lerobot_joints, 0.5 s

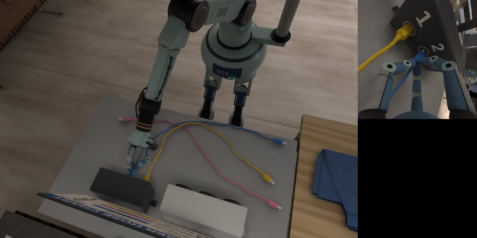R joints 23 47 92 -42 -23 91, 683 -238 909, 79 -8 -60, 21 -89 40, 13, tips 0 -13 146, 19 11 146, -9 3 147. Torso joints 287. Base. Camera 966 104 1864, -48 -21 -85, -30 95 -7
{"j1.pos": 23.0, "j2.pos": 47.3, "j3.pos": 91.9, "j4.pos": -41.8, "j5.pos": -23.3, "j6.pos": 91.3, "grip.pos": 9, "thumb_x.pos": 0.0, "thumb_y.pos": -12.9, "thumb_z.pos": 145.8, "index_x.pos": 18.6, "index_y.pos": 10.6, "index_z.pos": 146.2, "middle_x.pos": -8.8, "middle_y.pos": 3.2, "middle_z.pos": 147.4, "t1.pos": 287.5, "forward.pos": 0.0, "left.pos": 0.0, "turn_left.pos": 0.0}

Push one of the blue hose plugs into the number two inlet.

{"j1.pos": 22.0, "j2.pos": 47.6, "j3.pos": 89.0, "j4.pos": -44.1, "j5.pos": -19.1, "j6.pos": 94.9, "grip.pos": 0, "thumb_x.pos": 0.0, "thumb_y.pos": 0.2, "thumb_z.pos": 138.5, "index_x.pos": 18.8, "index_y.pos": 9.7, "index_z.pos": 146.1, "middle_x.pos": 6.1, "middle_y.pos": -12.3, "middle_z.pos": 135.2, "t1.pos": 287.5, "forward.pos": 0.1, "left.pos": 0.0, "turn_left.pos": 0.0}
